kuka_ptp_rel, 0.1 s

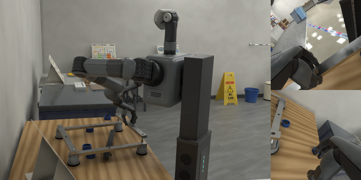R joints -7 80 -14 125 53 -45 26, 498 -333 166, 0 0 -100, 95 30 0, 44, tips 17 17 123, 26 77 124, 6 77 124, -15 77 121. L joints 85 39 -100 118 112 -37 -50, 321 -62 116, -6 4 -100, 59 81 0, 24, tips 17 -29 122, 26 -69 124, 6 -70 124, -15 -70 121. Torso joints 735. Base. Camera -601 1421 712, 50 -84 -22, -86 -52 3

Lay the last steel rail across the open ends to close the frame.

R: GRIP(43.4)
L: PTP_REL {A1 -0.41, A2 -0.24, A3 0.01, A4 -0.43, A5 -0.02, A6 -0.01, A7 -0.34}
L: GRIP(9.3)
